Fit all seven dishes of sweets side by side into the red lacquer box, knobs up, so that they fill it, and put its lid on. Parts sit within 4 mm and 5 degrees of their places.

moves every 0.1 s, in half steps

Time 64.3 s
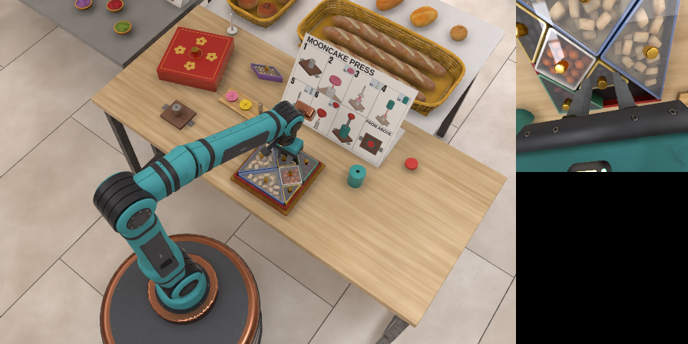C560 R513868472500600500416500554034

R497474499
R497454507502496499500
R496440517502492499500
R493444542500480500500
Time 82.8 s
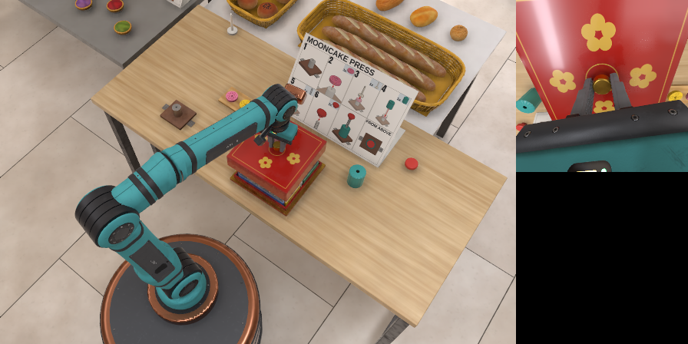C560 R508844466500600501410499544027

R506550486
R502530495
hold
R499502498
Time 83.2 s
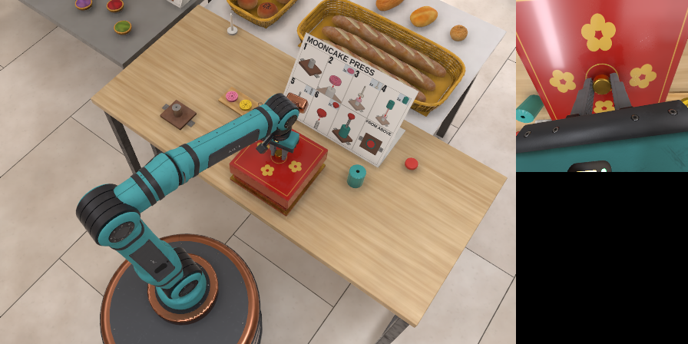C560 R509851465500600500410500545027

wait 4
R497496499
R495496498
hold
hold
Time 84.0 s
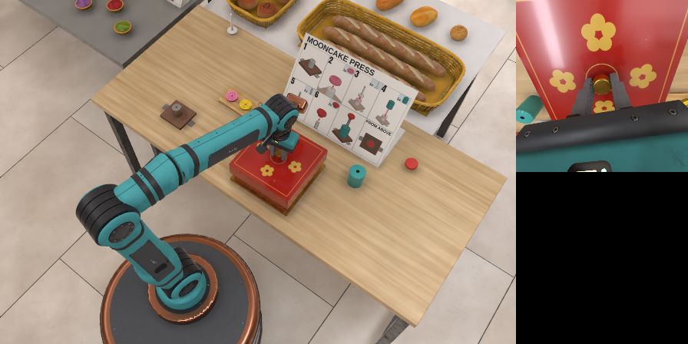C560 R509851465500600500410500545027

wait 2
R497498499
R498500501
R498504501
R499508498
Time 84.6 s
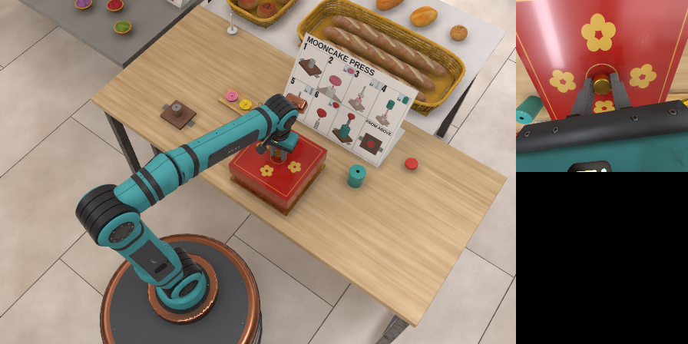C560 R508852465500600500410500545027

R499510498
R499510498
R499510498
R497510499
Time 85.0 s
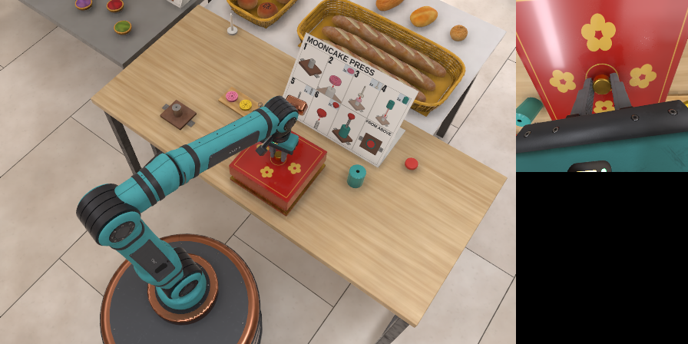C560 R508854465500600500410500545027

R497512499
R497512499
R499512498
R499510498
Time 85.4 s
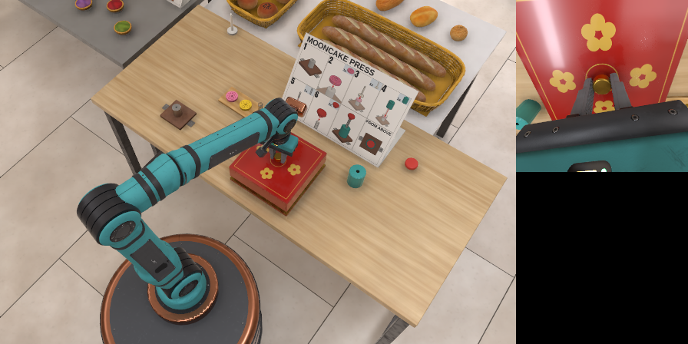C560 R508856465500600500410500545027

R499510498
R499510498
R499512498
R499512498
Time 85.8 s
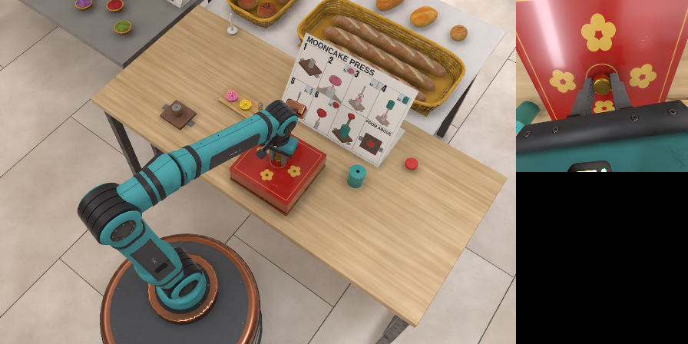C560 R508858465500600500410500545027

R497508499
R497504499
hold
hold
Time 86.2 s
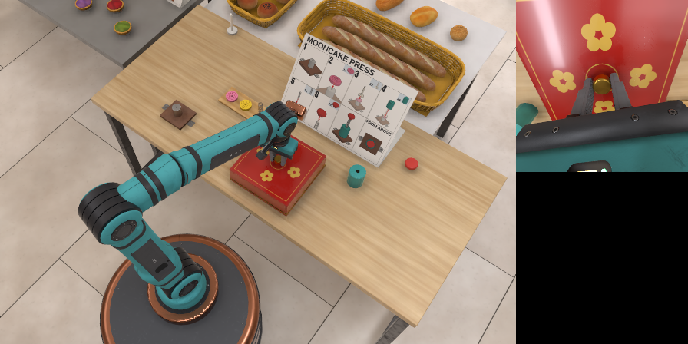C560 R508860465500600500410500545027

hold
R499498498500500500523
hold
hold
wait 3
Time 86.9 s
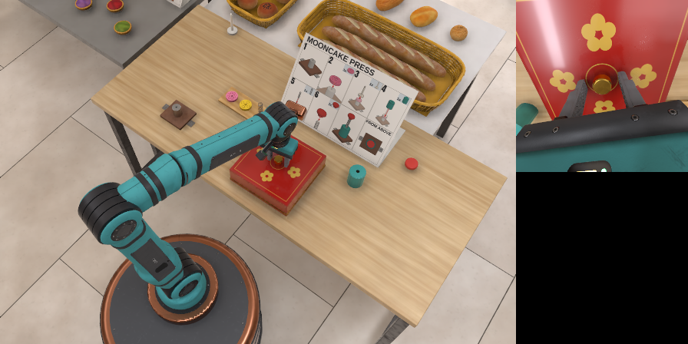C560 R508860465500600500410500545050

R497496499
R497484499
R496464497500500500522
R496428496
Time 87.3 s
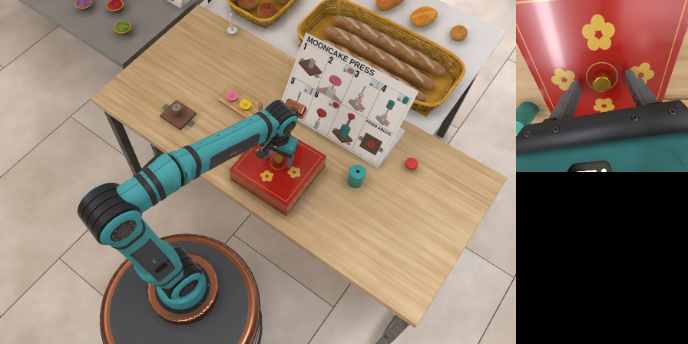C560 R508857465500600500410500545072

R491396491500500500528
R479376481
R469374473500500500517
R468400471
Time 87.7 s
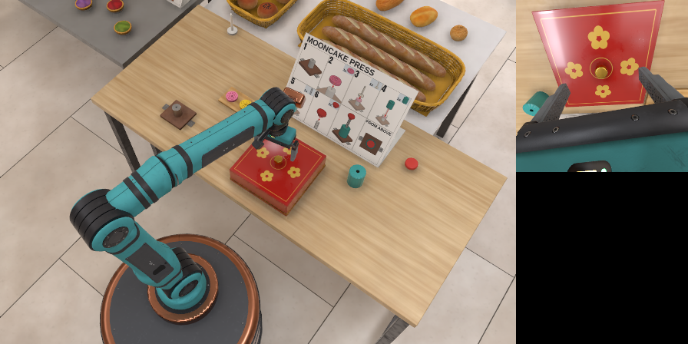C560 R505839462500600500410500545110

R472430476
R484462486
hold
hold
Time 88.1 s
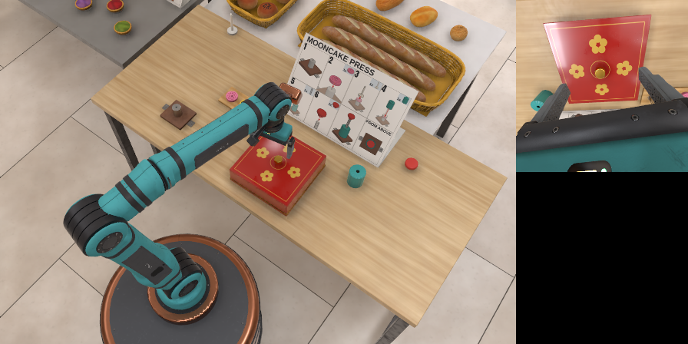C560 R503833460500600500410500545110

hold
hold
hold
hold
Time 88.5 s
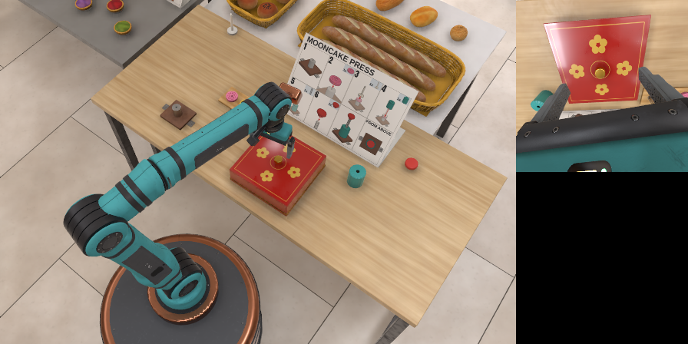C560 R503833460500600500410500545110

hold
hold
hold
hold
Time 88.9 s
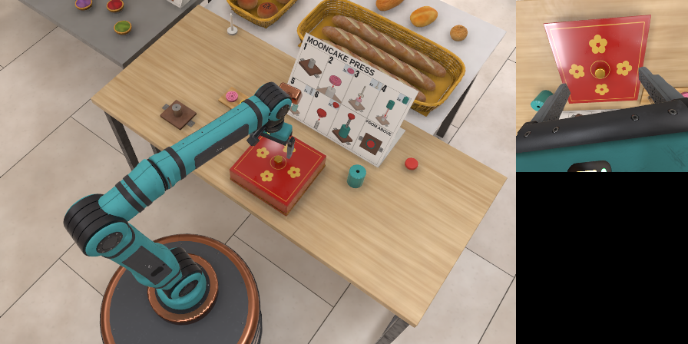C560 R503833460500600500410500545110

done
